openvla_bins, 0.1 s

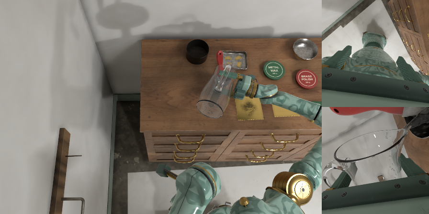R 246 -107 1263, -96 -26 13, -3 55 83, 102. L 77 238 805, 0 38 93, 70 -66 27, 110. Camera 1302, 0 -37 -93

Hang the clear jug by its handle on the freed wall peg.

128 127 128 124 128 128 212 128 128 128 128 128 128 255
